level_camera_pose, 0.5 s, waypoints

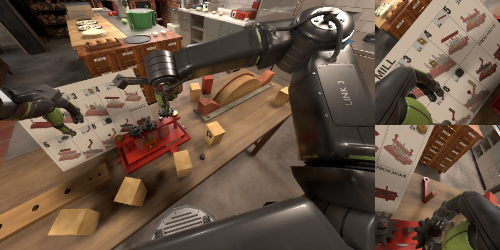R -85 324 366, 1 100 0, -17 0 99, 20, tips 16 29 124, 24 64 125, 6 64 125, -10 43 56, -22 42 51. L -369 312 266, 0 100 0, 24 0 -97, 38, tips 15 -20 124, 24 -73 125, 6 -73 125, -10 -40 66, -22 -39 59. Base. Camera 1317, 0 76 66, 100 0 0
R479581342501600500483500599020t500500500i500500500m500500500r500500500l500500500 L408578317500600500524500403038t500500500i500500500m500500500r500500500l500500500 B500500500

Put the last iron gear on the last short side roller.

R471584341501600500479500598005t501516495i499490497m500492497r501499501 L408578316500600500524500403039t500501500i500499500l501500500
